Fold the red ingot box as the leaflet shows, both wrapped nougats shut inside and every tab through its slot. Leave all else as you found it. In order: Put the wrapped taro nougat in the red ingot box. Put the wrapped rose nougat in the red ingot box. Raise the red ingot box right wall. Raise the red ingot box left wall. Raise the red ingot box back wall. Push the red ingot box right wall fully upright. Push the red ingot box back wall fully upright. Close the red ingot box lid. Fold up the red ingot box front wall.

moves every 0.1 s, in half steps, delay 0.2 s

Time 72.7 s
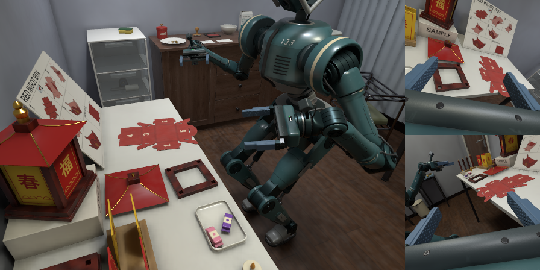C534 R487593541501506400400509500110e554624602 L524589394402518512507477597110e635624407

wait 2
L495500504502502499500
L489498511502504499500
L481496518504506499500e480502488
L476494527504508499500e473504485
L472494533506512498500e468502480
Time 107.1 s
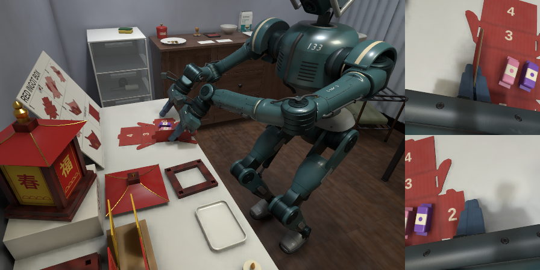C534 R453631484440579486477500597000e509611560 L469632440436576488481500598001e559581397

R502504484
R503502486
R504500490
R504496490
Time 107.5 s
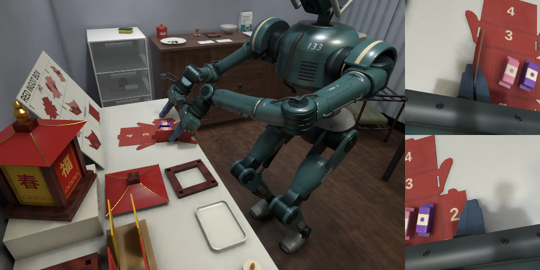C534 R453631482440579487478499598000e509612558 L469632440437576487480500598001e559581397

R504492490
R504488490
R504484488
R505480485 L500508504502502499500
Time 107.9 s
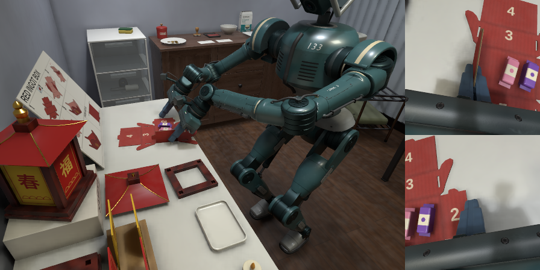C534 R453630482440579487478499598000e508611557 L469632440437576487480501598001e559581397

R506480483e486486491
R503478486e482480492
R501480491e484482493
R498490507500500500500e494488507
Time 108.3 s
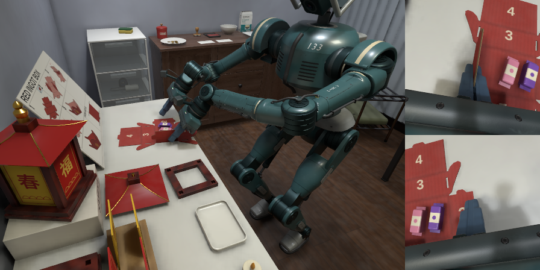C534 R454625479440579486477500597000e505608555 L469632440436576487481500598001e559581397

R494502524
R493518526
R494528517
R498530507
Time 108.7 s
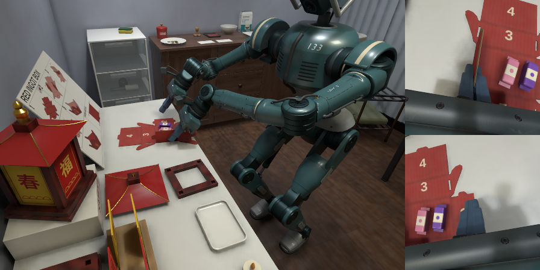C534 R454624482440579486477500597000e506607559 L469632440436576487481500598001e559581397

R500524500
R503514490
R502504484
R497492486
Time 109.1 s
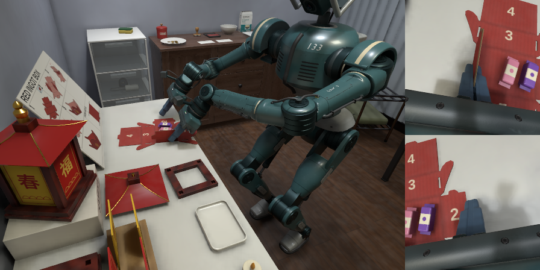C534 R454630483440579486477500597000e507608560 L469632440436576487481500598001e559581397

R494482491
R497476488500494500500
R502476482500486500500
R503482480500480500500
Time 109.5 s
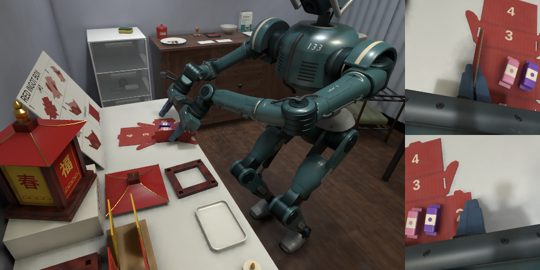C534 R453627480440579486477500597000e505608557 L469632440436576488481500598001e559581397

R502484478500474500500
R506494476500468500500
R509502475501464497500
R507508474501464497500
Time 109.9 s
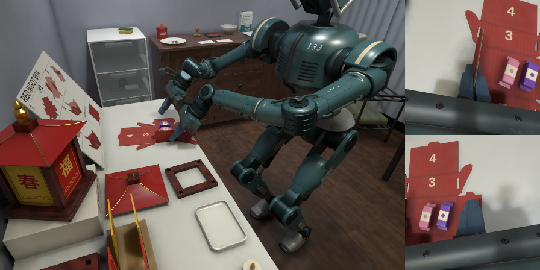C534 R454623476443579476461500592000e504606557 L469632440436576488481500598001e559581397

R499504477500464500500
R485496495502462499500
R467488515501462497500
R437488525501464497500
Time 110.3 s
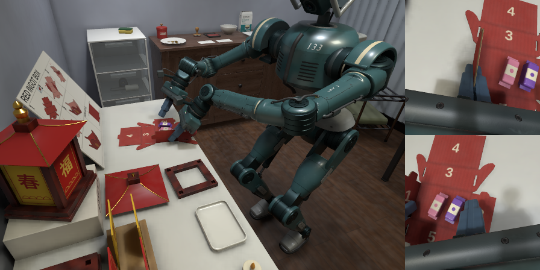C534 R455624471453580463437499578000e504603560 L469632440436576488481500598001e559581397

R413494524503468497500
R419500508502478499500
R438508490502488499500
R448512482502492499500
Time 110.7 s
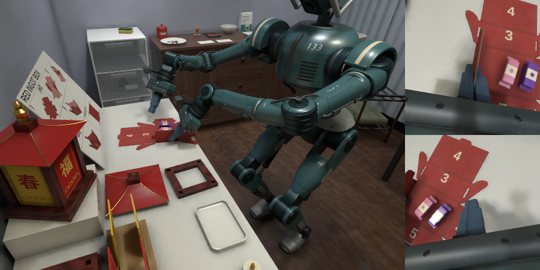C534 R440621476465581454421500561000e501598560 L469632440436576488481500598001e559581397

R450514481500494500500
R463518487500496500500
R479522491
R490516497
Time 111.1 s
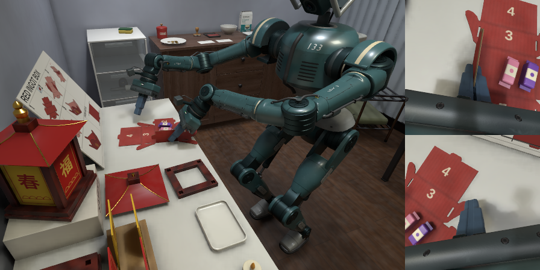C534 R430623473468582452417500556000e498597552 L469632440436576488481500598001e559581397

hold
R500502500
hold
R500502500
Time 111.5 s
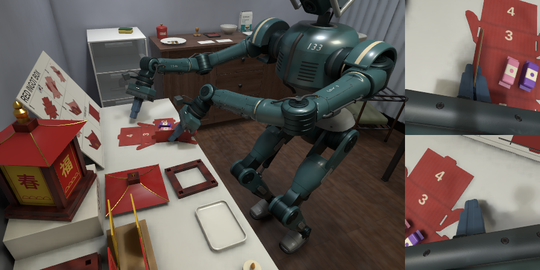C534 R427626472468582452417500555000e497597550 L469632440436576488481500598001e559581397

hold
hold
R500502500
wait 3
R496512501500502500500
R497522503
R499524503500502500500
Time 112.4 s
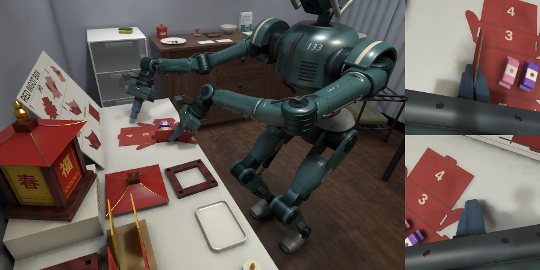C534 R427627472468582452417500556000e498598550 L469632440436576488481500598001e559581397

R500518500
R506512498
R509506494
R513506490
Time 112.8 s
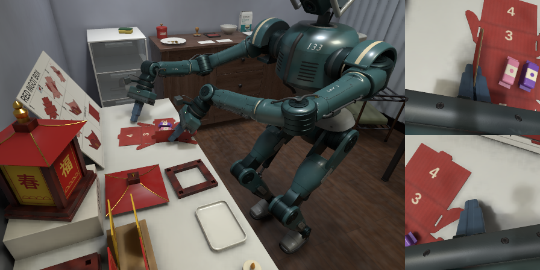C534 R427631473467582453418500557000e498599550 L469632440436576488481500598001e559581397

R515506490
R512504491
R510500492
R510496492
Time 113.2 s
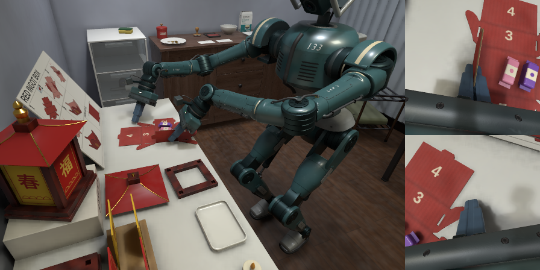C534 R428631472466581453418499557000e499600551 L469632440436576488481500598001e559581397

R508490493
R508486493
R510484492
R512480493
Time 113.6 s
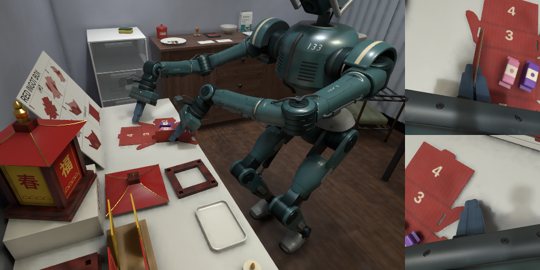C534 R429630472466582453418499557000e499599551 L469632440436576488481500598001e559581397

R515476494
R517474495
R522474496
R525474497
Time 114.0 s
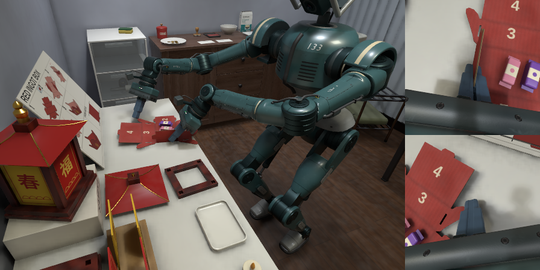C534 R429625472466582453418499557000e498598552 L469632440436576488482501598001e559581397

R526478496
R526482496
R523486497499496498500
R510494503499490498500
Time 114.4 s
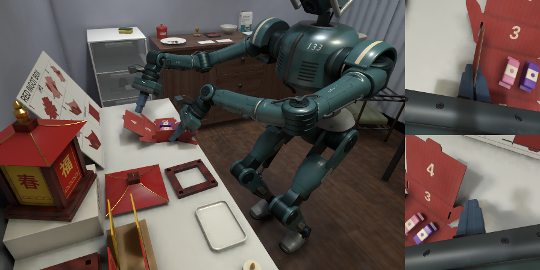C534 R433620473466582453418499557000e498596554 L469632440436576488482501598001e559581397

R494500507501482497500
R479504517503474497500
R474502521501466497540
R483506517501464497540
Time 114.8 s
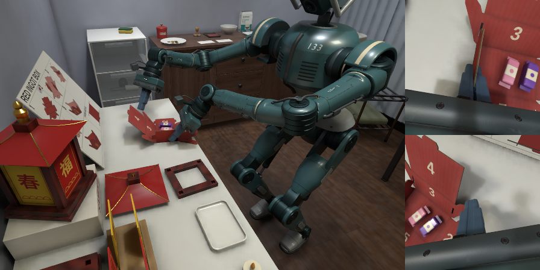C534 R434618474471582451413499549000e497595555 L469632440436576488481500598001e559581397

R498510512504464499540
R508516510504464500540
R511516511504464500540
R513516510504464500540
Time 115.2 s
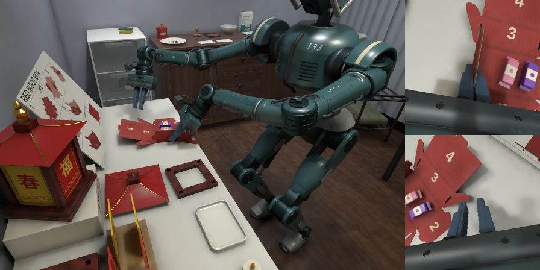C534 R432619478486584447403500525025e496593553 L469632440436576488481500598001e559581397

R514516507504464500533
R512516508504466500500
R509514507504468499500
R507512506504476499500
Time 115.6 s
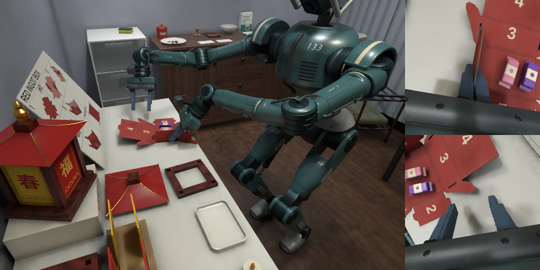C534 R435623480500585448400499498061e495592550 L469632440436576488481500598001e559581397

R506508504502484499500
hold
R500504500500498500500
hold
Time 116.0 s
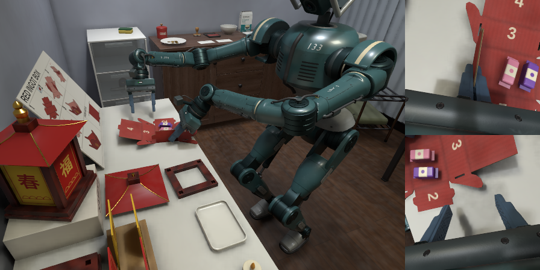C534 R437625481509586450402500482072e494591548 L469632440436576488481500598001e559581397

hold
R501490502500504500460
R503480501500510500460
R505484502499522503460
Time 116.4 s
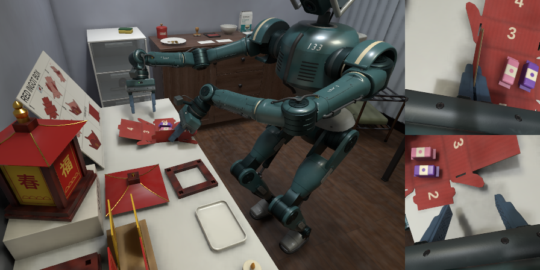C534 R437625481509586450402500482072e494591548 L469632440436576488481500598001e559581397

R509494501499532503460e517520536
R512498502498536501460
R513500499496536501460
R512502502496536501466
